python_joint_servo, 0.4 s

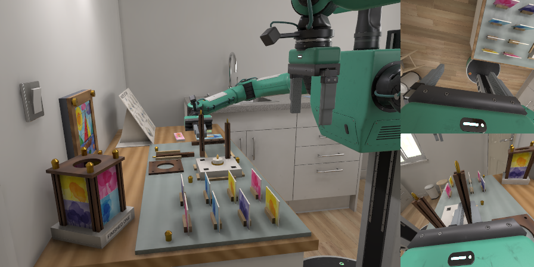R joints 67 63 -81 100 -24 52 90, 559 -193 946, -1 97 -25, 100 1 0, 17. L joints -9 122 27 124 125 -84 42, 411 347 1117, 0 0 -100, 0 -100 0, 110. Torso joints 575. Base. Camera 688 881 1225, -11 -96 -25, -99 12 -3
right.servo_j([1.177, 1.101, -1.407, 1.745, -0.412, 0.915, 1.567])
right.gripper.move(0.017)
left.servo_j([-0.157, 2.135, 0.465, 2.159, 2.180, -1.471, 0.738])
left.gripper.move(0.110)
torso.move(0.575)
base.move(0.000, 0.000, 0.000)

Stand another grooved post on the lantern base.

right.servo_j([1.179, 1.097, -1.409, 1.744, -0.415, 0.912, 1.572])
right.gripper.move(0.000)
